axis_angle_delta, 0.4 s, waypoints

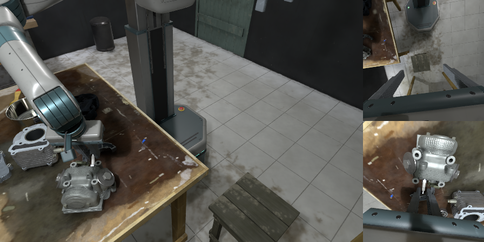R 435 -614 77, -27 17 -95, -58 -81 2, 20. L 616 -73 455, 0 0 -100, 0 100 0, 128. Camera 968 -717 633, -56 49 -67, 65 76 1

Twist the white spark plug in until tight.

right position: -0.5 0.4 0.3; rotation: -0.57 -0.82 0.00 27.7
left position: 0.0 0.0 0.0; rotation: -0.40 -0.88 0.24 0.1
